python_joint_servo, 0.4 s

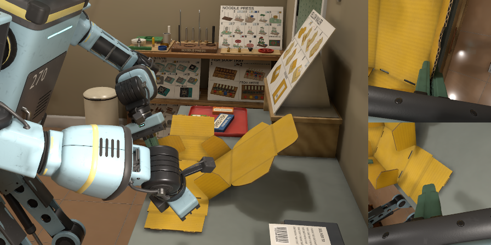R joints 95 64 -92 91 125 -51 -35, 507 -287 84, 10 67 -74, 69 -58 -44, 0. L joints 72 30 -82 123 29 -85 -5, 400 44 35, 40 -19 -90, -91 0 -40, 2. Torso joints 427. Base. Camera 608 -1147 610, -10 93 -36, 99 11 1
right.servo_j([1.662, 1.123, -1.611, 1.596, 2.177, -0.888, -0.614])
right.gripper.move(0.000)
left.servo_j([1.261, 0.516, -1.433, 2.150, 0.502, -1.485, -0.079])
left.gripper.move(0.002)
torso.move(0.427)
base.move(0.000, 0.000, 0.000)

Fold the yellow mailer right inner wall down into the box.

right.servo_j([1.638, 1.118, -1.577, 1.586, 2.165, -0.907, -0.788])
left.servo_j([1.211, 0.626, -1.371, 2.205, 0.522, -1.301, -0.080])
left.gripper.move(0.000)
